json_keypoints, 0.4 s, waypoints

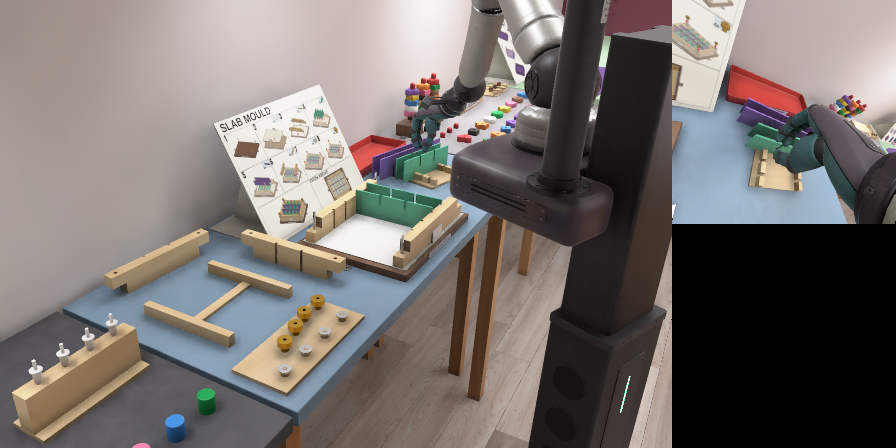R 617 -243 967, 15 -1 -99, 98 -10 15, 11, tips 15 33 125, 24 59 126, 7 60 125, -9 40 66, -22 39 60. Base. Camera -552 928 1524, 72 -54 -44, -60 -80 1
{"arm": {"points": [598.2, -242.0, 1085.1, 601.2, -241.6, 964.1, 632.0, -244.8, 968.9], "thumb": [14.9, 33.3, 124.5], "index": [23.7, 59.5, 125.7], "middle": [6.6, 59.8, 125.4], "ring": [-9.4, 40.2, 66.1], "little": [-21.5, 39.3, 59.5]}, "base": [0.0, 0.0, 0.000]}

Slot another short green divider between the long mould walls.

{"arm": {"points": [633.9, -309.5, 1063.7, 639.7, -308.8, 942.9, 669.2, -304.8, 948.2], "thumb": [14.9, 34.2, 124.7], "index": [23.7, 59.3, 125.8], "middle": [6.6, 59.5, 125.6], "ring": [-9.7, 40.3, 66.4], "little": [-21.4, 39.3, 59.5]}, "base": [-0.1, 0.0, 0.000]}
